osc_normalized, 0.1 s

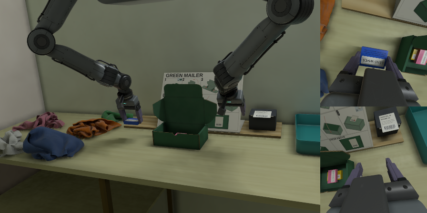R 211 -273 160, 67 0 -75, 1 -100 0, 70. L 175 194 106, 31 1 -95, 3 -100 0, 74. Base. Camera -991 -504 525, 87 41 -26, 41 -91 -8

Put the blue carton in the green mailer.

[0.000, 0.000, 0.000, 0.000, 0.000, 0.000, -0.50, -0.010, -0.141, 0.001, 0.000, 0.000, 0.000, -0.52, 0.000, 0.000, 0.000]
